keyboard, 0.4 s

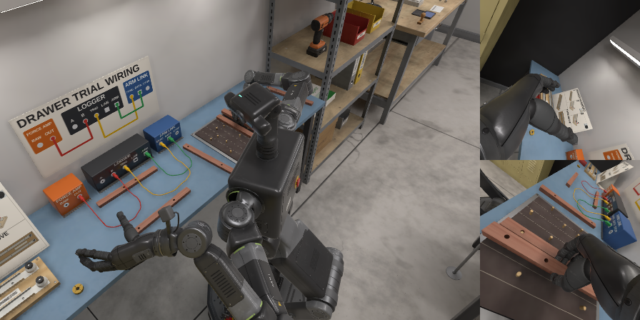R 18 1127 1393, 4 100 -5, -65 -1 -76, 22, tips 15 27 124, 21 63 126, 4 64 125, -13 63 122, -28 60 109. L -318 685 434, -81 14 57, 56 -9 82, 96, tips 15 12 123, 21 -106 124, 4 -106 125, -13 -107 122, -28 -104 102. Base. Camera 1994, 0 71 70, 100 0 0

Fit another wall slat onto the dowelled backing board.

R> f6 i1 x15
